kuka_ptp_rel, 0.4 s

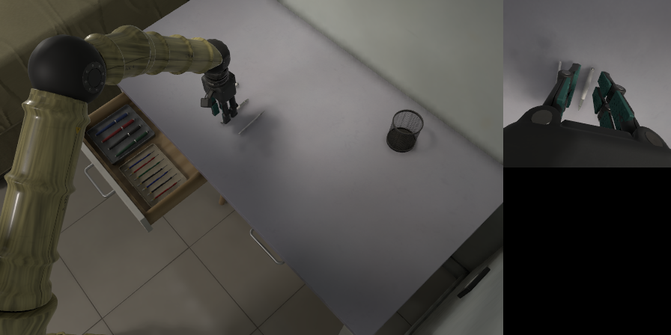R joints 124 11 -17 80 11 -44 13, 836 -483 811, 0 0 -100, 63 78 0, 34. Torso joints 561. Camera 46 -698 1916, 48 10 -87, 7 -100 -7

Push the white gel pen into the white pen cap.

PTP_REL {A1 -0.50, A2 -0.03, A3 -0.04, A4 -0.56, A5 0.00, A6 -0.55, A7 0.20}
